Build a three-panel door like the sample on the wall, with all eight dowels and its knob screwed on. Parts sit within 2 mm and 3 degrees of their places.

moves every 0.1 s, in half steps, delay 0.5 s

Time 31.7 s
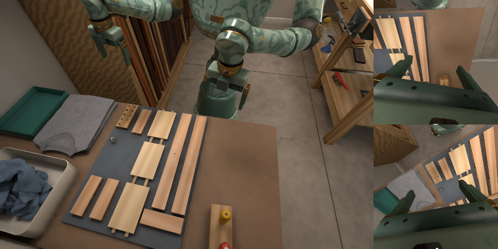C553 R433606406501600500588499453110e486576447 L531614358500600501588500453110e592576391

hold
B501499502
B505497505
R500500500 L500500500 B509494511
B513491516
B518488521
B522485525
B524483529
B526482531
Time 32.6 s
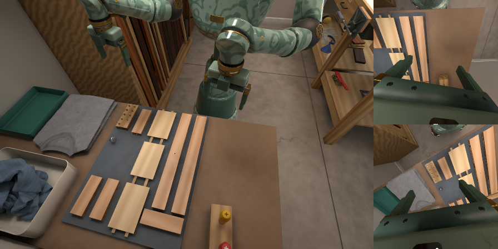C553 R432605403501600500589499455110e485576445 L531614357500600501589500454110e592576391

B527482531
B527482532
B526483531
B525483529
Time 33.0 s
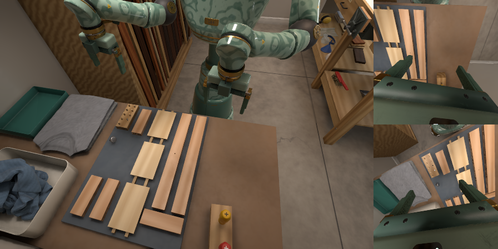C553 R429606390501600500592499461110e478576436 L530614351500600501592500461110e589576389

R501498502 B522485526
B519487523
B515490518
B511493512
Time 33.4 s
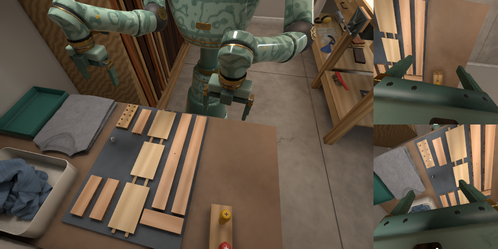C553 R426606373501600500595499470110e471576423 L530614343500600501595500469110e585576387

B506496507
hold
hold
hold
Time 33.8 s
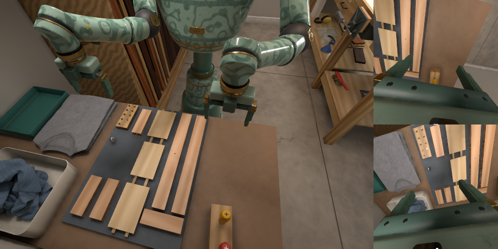C553 R424606360501600500597499476110e466576413 L531614337500600501597500476110e583576385

hold
hold
hold
hold
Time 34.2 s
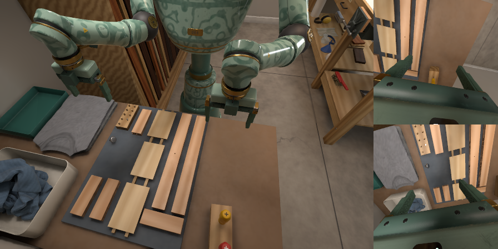C553 R424606358501600500597499477110e465576411 L531614336500600501597500477110e582576384

R500496502 L513480501494500501500
L522464499488500503500
R502498502 L520472499490500502500
L508490500
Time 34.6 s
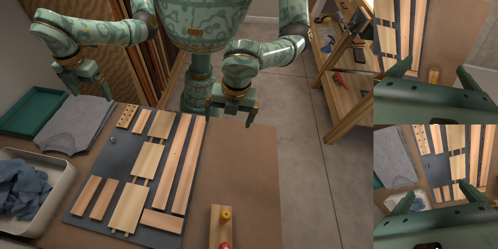C553 R424606358501600500597499477110e465576411 L531614336500600501597500477110e582576384

hold
hold
hold
R472486511501494512500 L516474500492500502500
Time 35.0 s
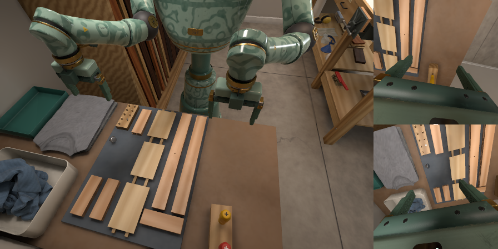C553 R425605358501600500597499477110e466575411 L534610336499600495597500477110e587575384

R441474522504488526470 L534446498482498504470
R412458528505480540500 L555416498475498506500e581464496
R394444528508476552500 L563404498473498506500e591454496
R383430527511474559500 L557414499480500504500e575454495
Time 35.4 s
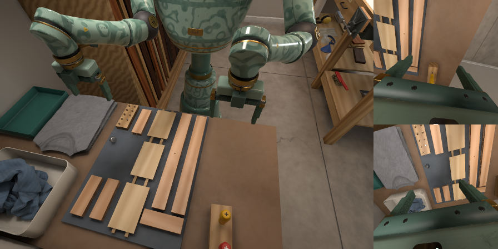C553 R425606358501600500597499477110e466576411 L534610336499600495597500477110e587575384

R382420523514472562500 L543438500490500502500e549464497
R387406519517472564500 L522466499
R395396518517474564500 L506488501
R407386515519476565500
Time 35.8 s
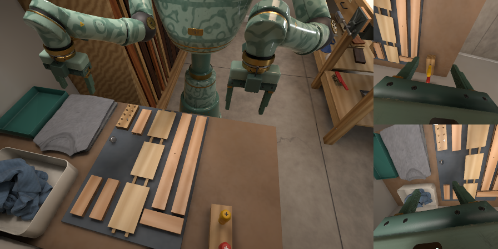C553 R408597363474597502596526491080e461577412 L544594336495598479598500478080e602569384

R421378512521476567500
R434368507522476569500
R448362504524478568500
R463356498524480570500e422494528
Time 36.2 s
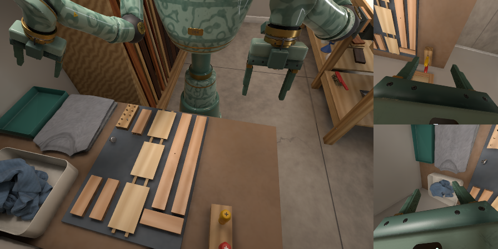C553 R384579367434575503575565513080e449580416 L550586336494596474598500478080e608564384

R478354495526480570500e421488530
R498352490529482571500e426482527
R517352486529484571500e430476526
R537360481529486573500
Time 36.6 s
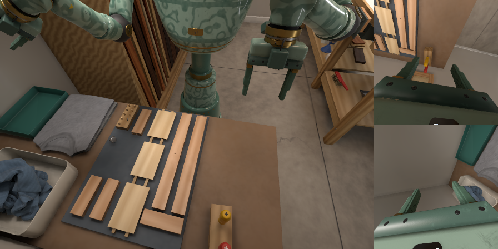C553 R369552368407536498533587535080e436581421 L550586336494597475598500478080e608564384

R552366478529488573500
R568376472531490575500
R581386469531490575500
R595402466532492577500
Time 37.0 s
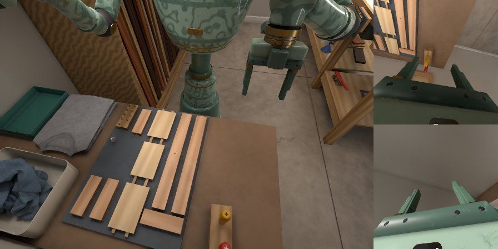C553 R368521366401488488483582554080e421577426 L550586336494597475598500478080e608564384

R605416464530492577500
R616432461530492577500
R625450461530494577500
R630474460530496579500e453448521
